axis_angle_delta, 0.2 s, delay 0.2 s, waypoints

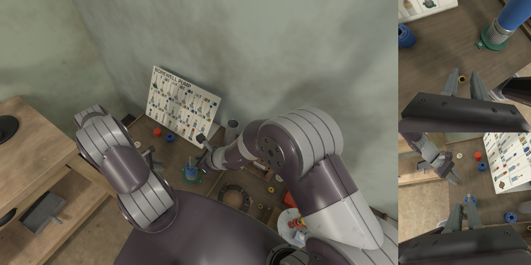R 286 168 259, 10 59 -80, 99 -15 1, 18. L 277 370 40, 37 -45 -81, -77 -64 1, 30. Base. Head 24 56. Camera 6 32 923, 51 23 -83, 41 -91 0

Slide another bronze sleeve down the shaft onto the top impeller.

right position: 0.4 0.7 -0.1; gripper: 1.3
left position: 0.1 0.0 0.0; rotation: -0.32 0.55 -0.77 0.3; gripper: 3.0
base: 0.0 0.0 0.0
head: -0.3 0.0
